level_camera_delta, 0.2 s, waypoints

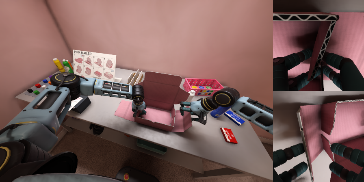R 283 475 282, -32 93 19, -87 -37 34, 36, tips 19 -26 111, 19 26 111, -19 26 110, -19 -27 111. L 17 557 360, 5 99 15, -96 1 28, 0, tips 18 -2 125, 19 -16 125, -19 -2 124, -19 14 127. Base. Head 17 45. Camera 573, 0 70 71, 100 0 0

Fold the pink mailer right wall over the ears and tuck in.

R445482514494488503499t500500500i500501500m500500500r500500500 L500511501501499500500t500494498i500502501m500505497r500495498 E499500
